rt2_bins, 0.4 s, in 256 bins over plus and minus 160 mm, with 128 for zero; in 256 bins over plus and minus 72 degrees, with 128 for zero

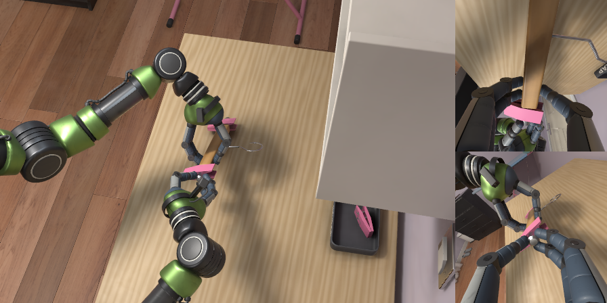R 607 -24 165, 71 53 -47, 39 -84 -37, 6, tips 0 -11 144, 12 14 146, -12 10 146. L 675 23 130, -33 -48 -81, 68 -72 15, 22, tips 0 20 145, 12 -18 146, -12 -19 146. Base. Camera 206 -619 1308, 36 44 -82, 76 -65 -1

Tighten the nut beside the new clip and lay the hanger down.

0 129 128 129 164 162 109 255 128 128 128 128 128 128 128 128 128 128 128 128 128 128 128 240 128 128 128 128 128 128 128 128 128 128 128 128
